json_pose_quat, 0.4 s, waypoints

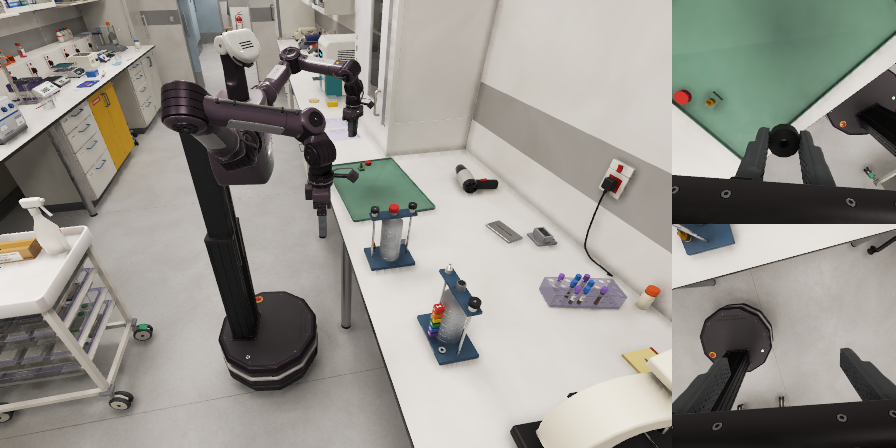R 322 -373 316, 0 -1 -100, 0 -100 1, 110. L 467 364 283, 0 -1 -100, -58 -81 1, 29. Base. Camera 334 -1194 901, 3 81 -59, 100 -4 -1
{"right": {"position": [0.322, -0.373, 0.316], "rotation": [0.003, 1.000, 0.000, 0.000], "gripper": 0.110}, "left": {"position": [0.467, 0.364, 0.283], "rotation": [0.005, 0.952, -0.307, 0.000], "gripper": 0.029}, "base": [0.000, 0.000, 0.000]}

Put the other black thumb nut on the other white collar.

{"right": {"position": [0.324, -0.377, 0.314], "rotation": [0.000, 1.000, 0.000, -0.002]}, "left": {"position": [0.469, 0.360, 0.283], "rotation": [0.003, 0.952, -0.307, -0.002], "gripper": 0.022}, "base": [0.046, -0.075, -0.186]}
